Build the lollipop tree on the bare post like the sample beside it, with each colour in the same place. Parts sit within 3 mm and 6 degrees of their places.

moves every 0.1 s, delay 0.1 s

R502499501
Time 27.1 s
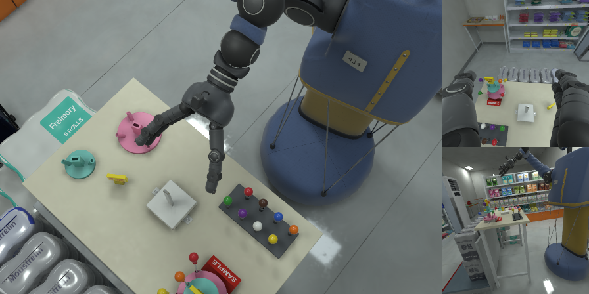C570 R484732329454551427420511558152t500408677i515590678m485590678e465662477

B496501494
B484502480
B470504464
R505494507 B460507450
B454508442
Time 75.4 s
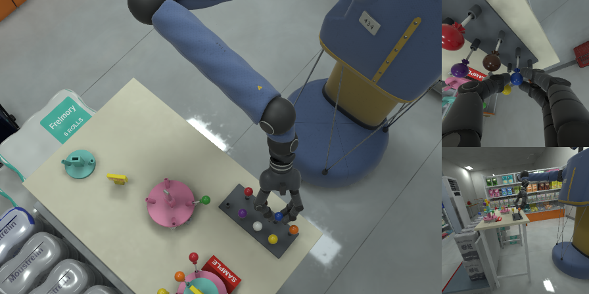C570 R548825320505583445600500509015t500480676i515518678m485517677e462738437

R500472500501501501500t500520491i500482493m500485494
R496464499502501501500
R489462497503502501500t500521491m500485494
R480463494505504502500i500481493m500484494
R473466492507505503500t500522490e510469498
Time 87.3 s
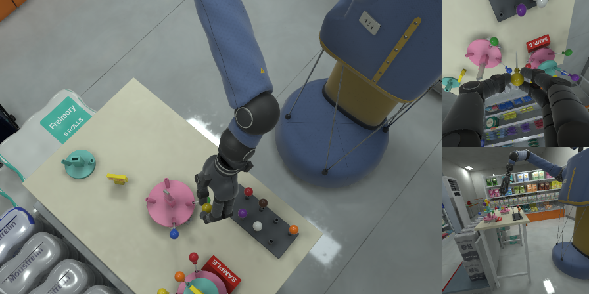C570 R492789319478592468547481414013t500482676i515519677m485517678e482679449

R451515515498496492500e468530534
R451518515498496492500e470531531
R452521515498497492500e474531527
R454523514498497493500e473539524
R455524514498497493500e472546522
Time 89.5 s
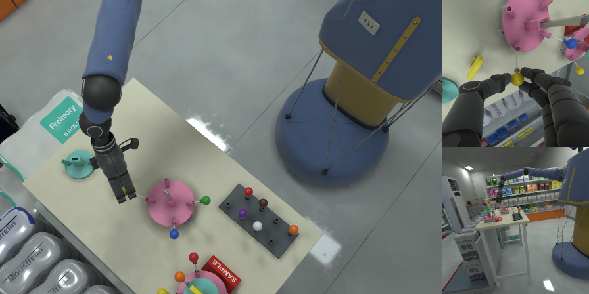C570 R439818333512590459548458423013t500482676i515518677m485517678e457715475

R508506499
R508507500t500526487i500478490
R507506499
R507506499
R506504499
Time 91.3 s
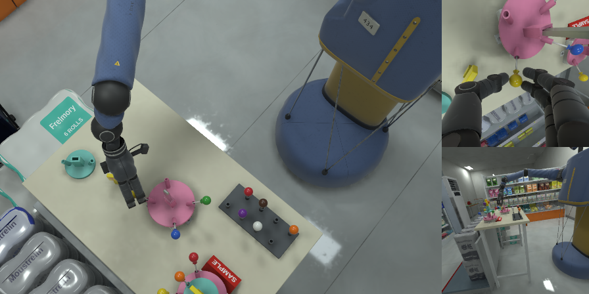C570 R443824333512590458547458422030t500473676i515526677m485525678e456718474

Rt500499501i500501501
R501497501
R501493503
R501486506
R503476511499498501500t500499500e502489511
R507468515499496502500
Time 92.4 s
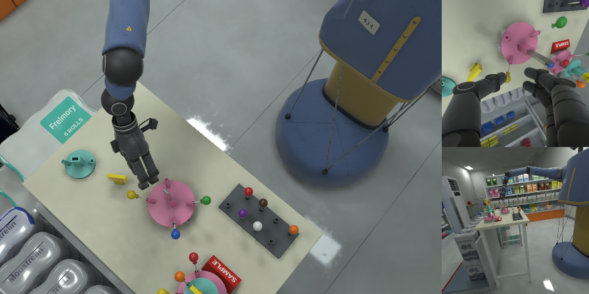C570 R456805343510589456566461436033t500471677i515527678m485527678e458706490

R541497504497484508500
R541499503497484508500
R541501503497484508500
R542502501496484508500e501497500
R542503501496484508500e502496498
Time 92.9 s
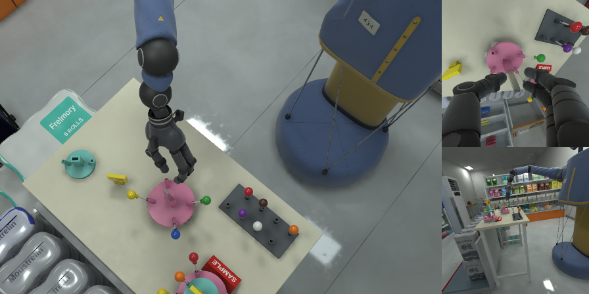C570 R478805345510588453588470463033t500471677i515527678m485527678e460703492

R541504501497484508500e501498496
R542506500497484508500e500500494
R542507499497484508500e500499492
R542507499497484507500e500500490
R542507499497484507500e500501488
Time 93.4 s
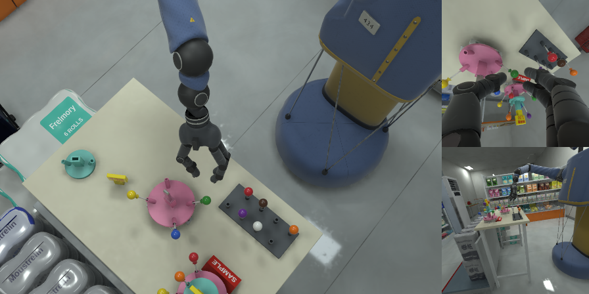C570 R498808345511586451598482490033t500471677i515527678m485527678e461701488

R542508499496484508500e501500486
R541508499496484508500e502499485
R537507499497486507500e501500485
R528505499498489505500e500501489
R518503500498493503500
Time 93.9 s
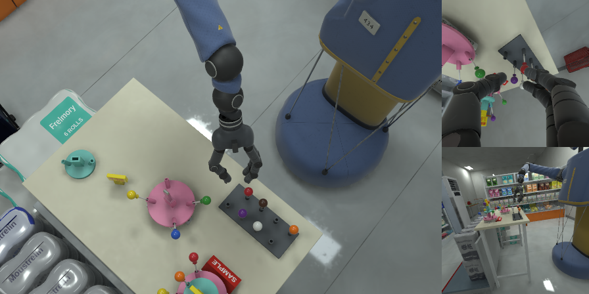C570 R520813345513585449598497520033t500471677i515527678m485527678e462699479

R509501500499497501500
hold
hold
hold
hold
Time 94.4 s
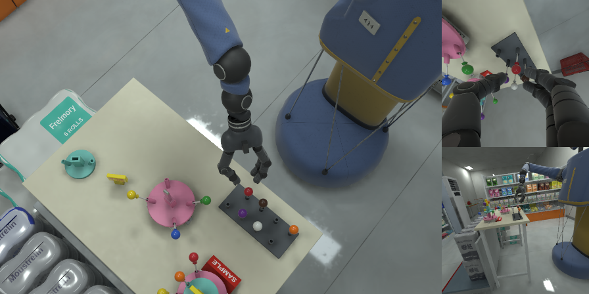C570 R525814345514584448597500526033t500471677i515527678m485527678e463699477

hold
R502502498
R503507496
R504513492
R504517488500500501500
R504517488e499509482
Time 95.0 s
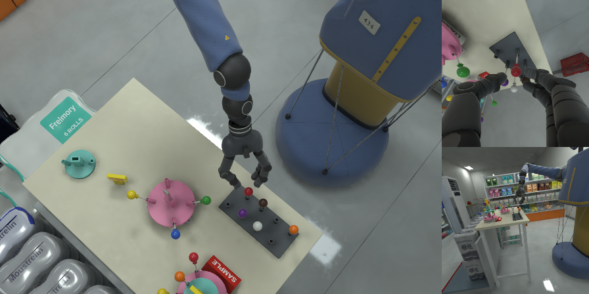C570 R526820342514584448597500526033t500471677i515527678m485527678e462702471

R504515490e499508485
R504511493e499508489
R503508495
R502503498
hold
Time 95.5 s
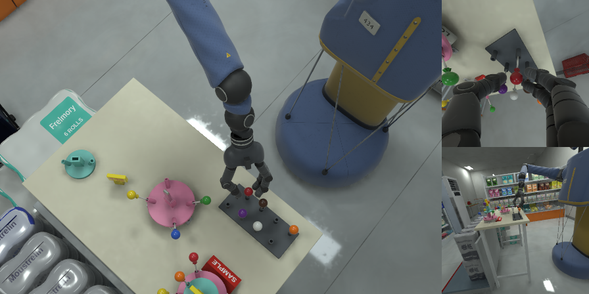C570 R527826338514584448597500526033t500471677i515527678m485527678e462705465

hold
Rt500506500i500495500m500496500
hold
Ri500495500m500496500
Rt500506500i500495500m500496500
Rt500505500i500495500m500496500
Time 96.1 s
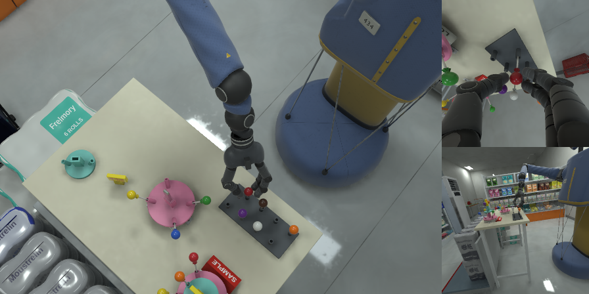C570 R527826338514584448597500526023t500477677i515522678m485523678e462705465

Rt500506500i500495500m500496500
Rt500500499i500499499m500496500
Rt500506498i500495498m500497499
Rt500517493i500486495m500489496
Rt500527487i500479491m500482492
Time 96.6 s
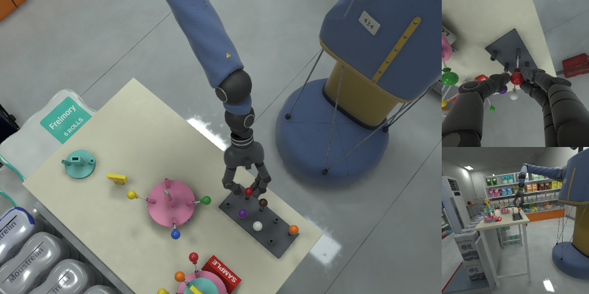C570 R527826338514584448597500526017t500480677i515520678m485519678e462705465

R501496500t500521490i500483493m500485494
R501490500t500520491i500482493
R499481501499503499500
R494472504498506498500e500491520
R486474508497510496500t500521491i500481493m500484494
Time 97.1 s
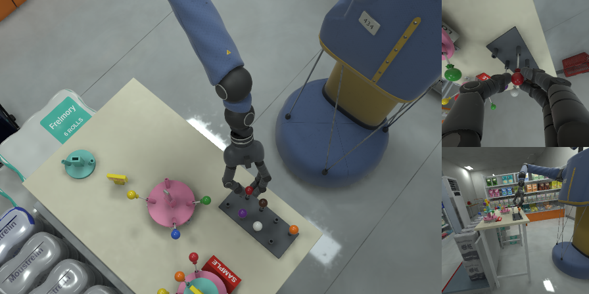C570 R526822338514584447597500524014t500482676i515519678m485519677e463703467

R478483510496515494500t500520492i500482494m500485495
R472493512495519493500t500521491i500481493m500484494
R472498513495520493500t500520491i500482493m500485494e490517534
R473499513495520493500t500521491i500481493m500484494e491517533
R473499513494519493500t500524489i500479492m500482493e493516532
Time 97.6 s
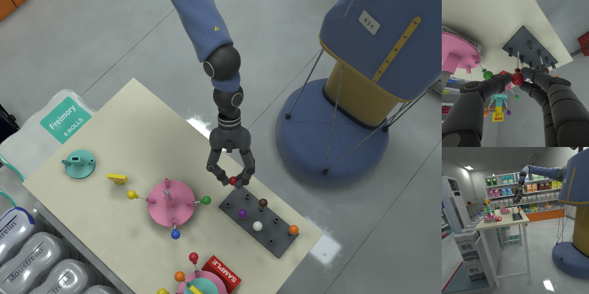C570 R513814343506579438599489496014t500482676i515519678m485519677e459706484

R473500513494519493500t500527487i500477491m500480492
R474500513494520493500t500524489i500479492m500482493
R473500512495520492500t500526487i500477490m500480492e493524528
R472500512495520492500t500527486i500476490m500479491e492530528
R473500513494519493500
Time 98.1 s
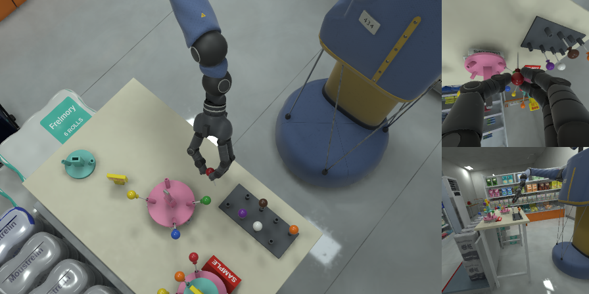C570 R495815350491571431586471459014t500482676i515519678m485519677e454719503

R473500513494520494500
R474500512495520493500t500523490i500479492m500483493
R474499511495520493500t500520491i500481493m500484494e499509515
R473499512494520493500t500523489i500479492m500482493e500507515
R473500512494520493500t500526487i500477490m500480491e500506512
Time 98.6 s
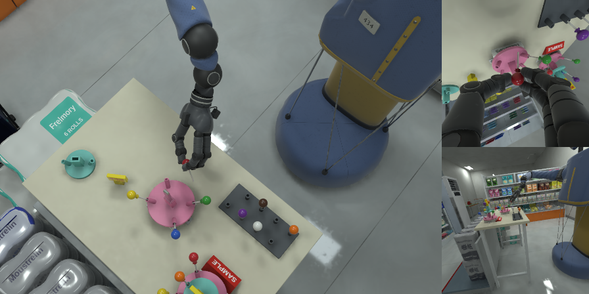C570 R479815357475567430560454434014t500482676i515519678m485519677e454724511

R474499512495519493500t500527486i500476490m500479491e500505509
R476499511496518494500e500503506
R481499508496515495500e500502503
R487499505497510497500e500502502
R493498503499506499500t500525488i500477491m500480492
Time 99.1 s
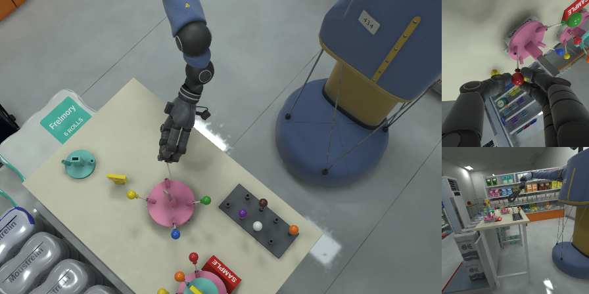C570 R465816362461565434530442425014t500483676i515519678m485518677e454725514

Rt500520491i500481493m500485494
Rt500519492i500482493
R502499500500500500500
hold
hold
